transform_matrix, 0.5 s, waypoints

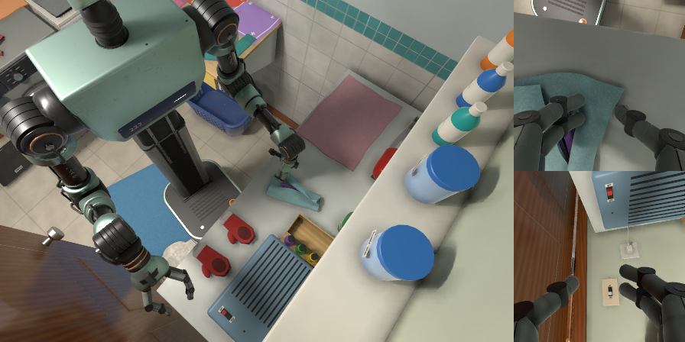R 511 -260 1211, 77 0 -64, 0 100 0, 45, tips 0 -32 145, 12 31 146, -12 30 146. L 353 295 895, 0 0 -100, -27 96 0, 33, tips 0 25 145, 12 -24 147, -12 -24 147. Base. Camera 617 -85 2033, -28 24 -93, 65 76 0
right matrix: -0.644 -0.001 0.765 0.511 0.000 1.000 0.001 -0.260 -0.765 0.000 -0.644 1.211; gripper: 0.045; thumb: 0.000 -0.032 0.145; index: 0.012 0.031 0.146; middle: -0.012 0.030 0.146
left matrix: -0.962 -0.272 -0.003 0.353 -0.272 0.962 0.002 0.295 0.003 0.003 -1.000 0.895; gripper: 0.033; thumb: 0.000 0.025 0.145; index: 0.012 -0.024 0.147; middle: -0.012 -0.024 0.147
base: 0.000 0.000 0.000

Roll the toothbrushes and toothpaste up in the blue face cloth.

right matrix: -0.644 0.000 0.765 0.511 0.000 1.000 0.001 -0.260 -0.765 0.001 -0.644 1.211; index: 0.012 0.031 0.147; middle: -0.012 0.031 0.146
left matrix: -0.983 -0.184 0.002 0.349 -0.184 0.983 0.001 0.290 -0.002 0.000 -1.000 0.885; middle: -0.012 -0.025 0.146
